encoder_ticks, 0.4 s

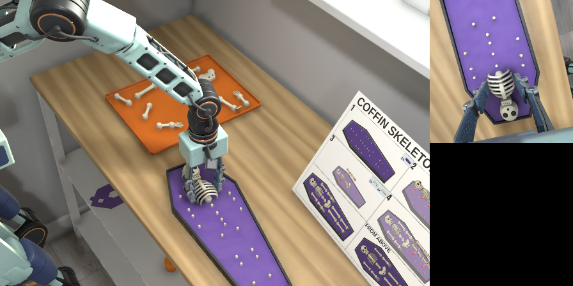R joints 51 53 19 93 -25 38 -101, 455 -321 844, 0 -1 -100, -99 13 -1, 58. Torso joints 411. Base. Camera -65 -1081 1930, 41 57 -71, 81 -58 1
2623,2647,2264,3112,1761,2479,897,58,411,0,0,2048

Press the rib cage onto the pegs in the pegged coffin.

2629,2644,2270,3114,1765,2484,892,73,410,0,0,2048
